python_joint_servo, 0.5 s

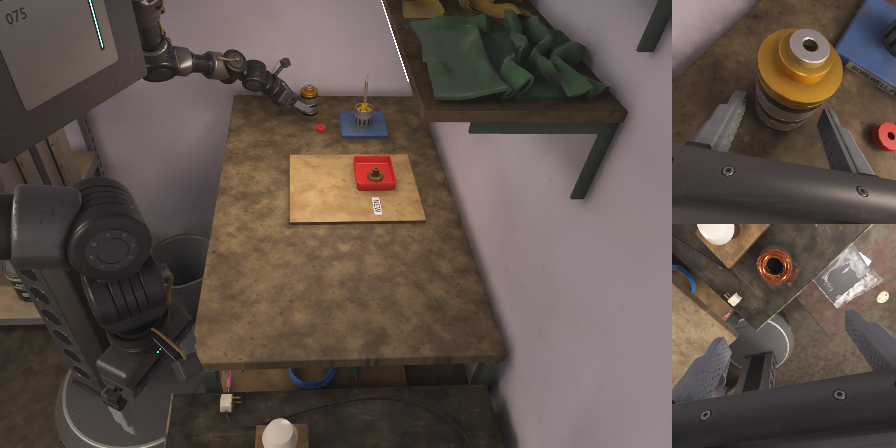R joints 102 41 -116 97 -71 7 145, 538 -333 285, 0 0 -100, 0 -100 0, 110. L joints -30 23 54 73 -20 -14 -142, 166 797 36, 49 60 -63, 78 -63 0, 69. Torso joints 944. Base. Camera 880 -578 929, -28 68 -68, 91 42 4
right.servo_j([1.782, 0.708, -2.023, 1.685, -1.242, 0.124, 2.531])
right.gripper.move(0.110)
left.servo_j([-0.526, 0.403, 0.934, 1.266, -0.355, -0.253, -2.479])
left.gripper.move(0.069)
torso.move(0.944)
base.move(0.000, 0.000, 0.000)

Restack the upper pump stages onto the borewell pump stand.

right.servo_j([1.782, 0.707, -2.023, 1.684, -1.242, 0.125, 2.531])
left.servo_j([-0.455, 0.454, 0.903, 1.115, -0.336, -0.193, -2.521])
